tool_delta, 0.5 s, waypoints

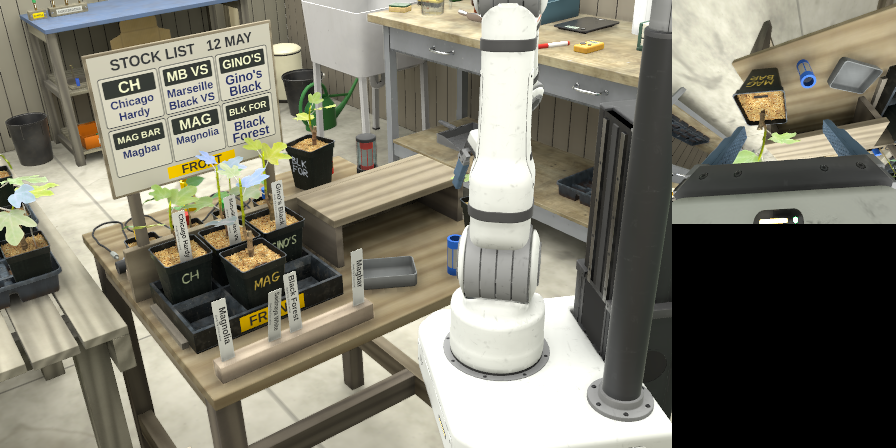R 256 611 1372, -17 89 42, -93 -1 -36, 110. Base. Camera 822, -3 45 89, 100 7 0

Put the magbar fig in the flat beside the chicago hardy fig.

R507457539500500500500 B500500500
